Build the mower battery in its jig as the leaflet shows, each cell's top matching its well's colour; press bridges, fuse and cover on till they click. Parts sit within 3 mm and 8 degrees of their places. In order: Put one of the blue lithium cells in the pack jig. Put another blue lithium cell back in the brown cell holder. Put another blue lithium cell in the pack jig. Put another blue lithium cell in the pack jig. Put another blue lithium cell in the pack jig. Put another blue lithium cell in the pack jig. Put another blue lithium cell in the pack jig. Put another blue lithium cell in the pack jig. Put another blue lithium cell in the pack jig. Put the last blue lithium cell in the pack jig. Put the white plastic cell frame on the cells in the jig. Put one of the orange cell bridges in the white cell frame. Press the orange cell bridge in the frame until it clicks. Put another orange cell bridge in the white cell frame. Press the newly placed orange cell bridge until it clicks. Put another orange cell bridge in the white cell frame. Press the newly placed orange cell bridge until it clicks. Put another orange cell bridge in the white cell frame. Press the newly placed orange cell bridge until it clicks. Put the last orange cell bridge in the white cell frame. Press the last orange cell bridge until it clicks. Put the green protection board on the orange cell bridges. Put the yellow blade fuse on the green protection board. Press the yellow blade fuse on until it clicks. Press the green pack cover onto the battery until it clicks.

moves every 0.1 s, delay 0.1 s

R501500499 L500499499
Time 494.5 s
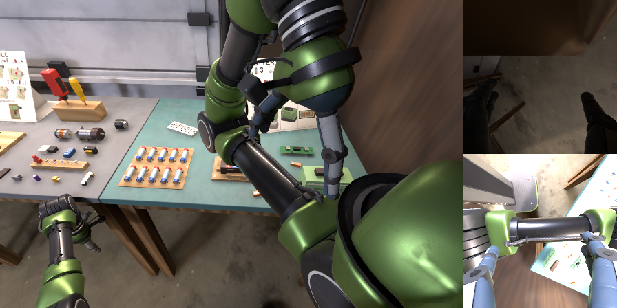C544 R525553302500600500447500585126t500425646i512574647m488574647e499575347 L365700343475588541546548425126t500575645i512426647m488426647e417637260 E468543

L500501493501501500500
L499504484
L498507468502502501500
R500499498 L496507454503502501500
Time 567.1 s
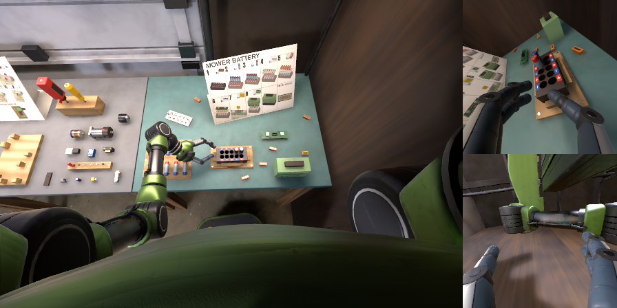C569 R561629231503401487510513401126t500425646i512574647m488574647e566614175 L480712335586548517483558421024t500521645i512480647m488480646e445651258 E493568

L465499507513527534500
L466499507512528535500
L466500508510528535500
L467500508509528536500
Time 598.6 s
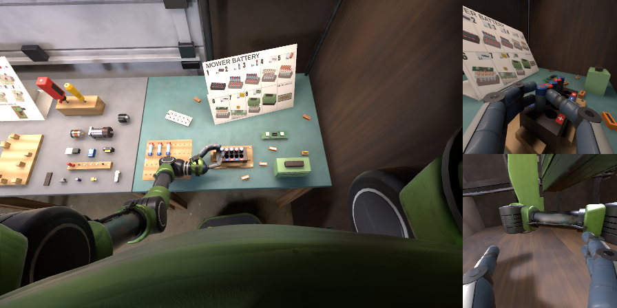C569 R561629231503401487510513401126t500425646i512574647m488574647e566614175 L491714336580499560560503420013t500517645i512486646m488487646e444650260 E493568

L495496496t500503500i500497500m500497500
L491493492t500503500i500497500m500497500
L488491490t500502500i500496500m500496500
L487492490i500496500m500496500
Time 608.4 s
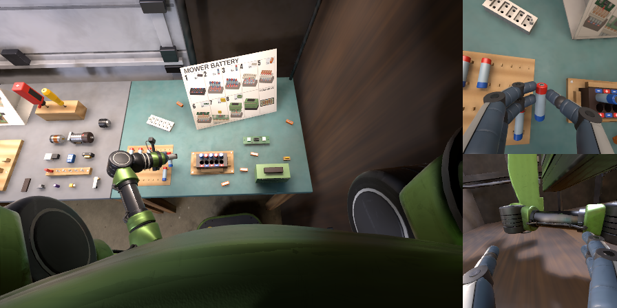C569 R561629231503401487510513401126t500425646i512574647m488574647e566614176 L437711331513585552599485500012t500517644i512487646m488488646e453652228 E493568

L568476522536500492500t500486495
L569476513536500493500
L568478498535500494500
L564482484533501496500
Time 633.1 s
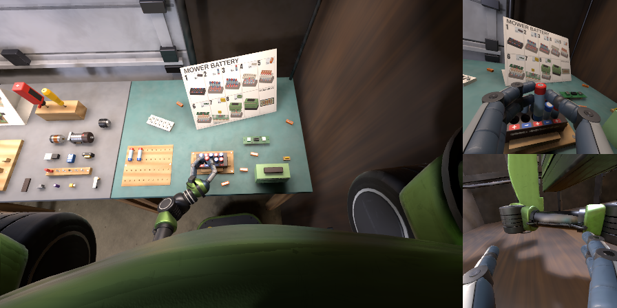C569 R561629232503401487510513401126t500425646i512574647m488574647e566614176 L479703320524506597597489476012t500515644i512485646m488486646e447646204 E493568

L503511511
L502506507
hold
hold
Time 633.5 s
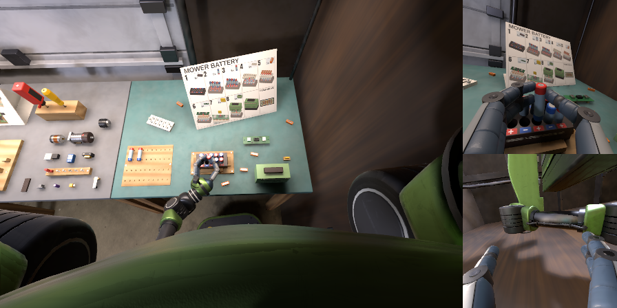C569 R561629231503401487510513401126t500425646i512574647m488574647e566614175 L480706323521500598597492479012t500516644i512486645m488487646e444648210 E493568

hold
hold
hold
hold
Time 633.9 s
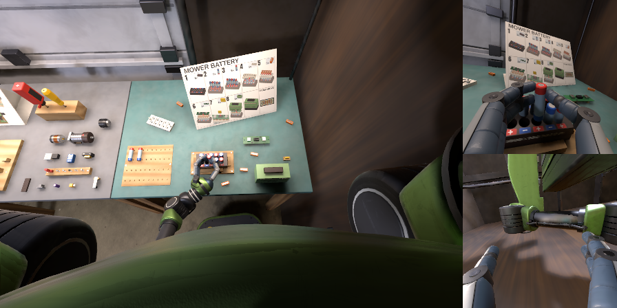C569 R561629231503401487510513401126t500425646i512574647m488574647e566614176 L480706324521500598597492479012t500516645i512486645m488487646e444649210 E493568

L500502502499500501500
L500504503499500502500
L500506503499500502500
L500507502
L500507501
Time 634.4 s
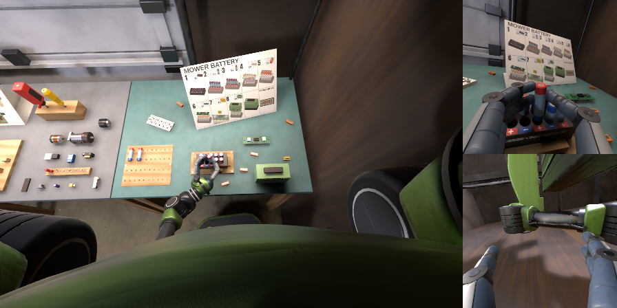C569 R561629231503401487510513401126t500425646i512574647m488574647e566614176 L480708324521502598598493479012t500516645i512486645m488487646e444649211 E493568

L500507500
L500507500
hold
hold
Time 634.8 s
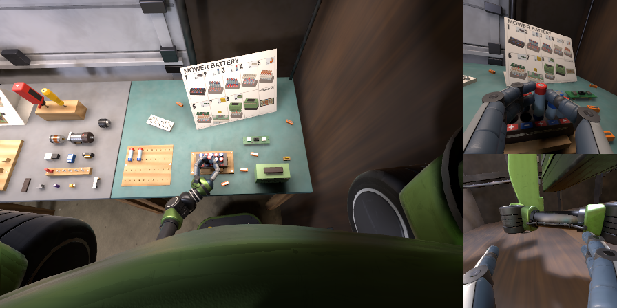C569 R561629231503401487510513401126t500425646i512574647m488574647e566614176 L480710324521502598598494479012t500516645i512486645m488487646e445649213 E493568

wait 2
L500501501t500494498i500506498m500507497
Lt500501500i500501500m500501500
Lt500501500i500498500m500498500
L500500499t500502500i500497500m500497500
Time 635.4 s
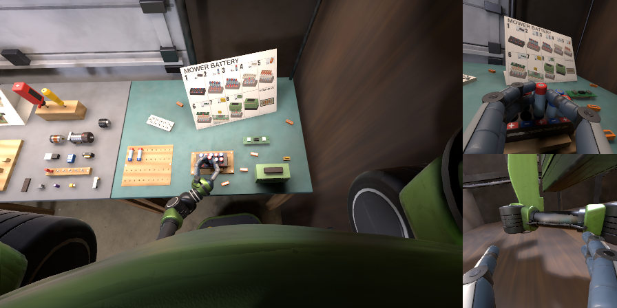C569 R561629231503401487510513401126t500425646i512574647m488574647e566614176 L480710324521502598598493479014t500517645i512486646m488486646e445649213 E493568

L499497494t500502500i500497500m500497500
L497493489
L496491485m500497500
L496491485t500501500i500498500m500497500
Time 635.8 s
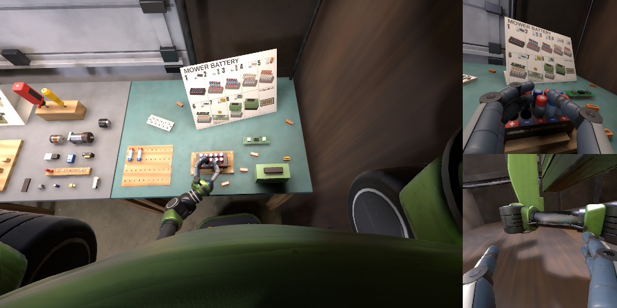C569 R561629231503401487510513401126t500425646i512574647m488574647e566614176 L480710322521502598598493479019t500519645i512483646m488483646e445649211 E493568

L498494489t500502500m500497500
Li500498500
Li500498501
hold
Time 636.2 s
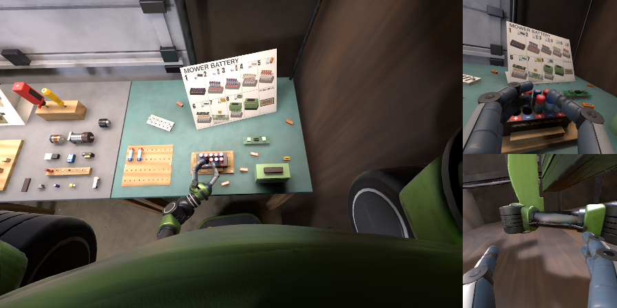C569 R561629232503401487510513401126t500425646i512574647m488574647e566614176 L479707318521502598598493479023t500521645i512481646m488480646e445647206 E493568

hold
L501498501503503505500
L503496501506507510500
L506495501510512518500
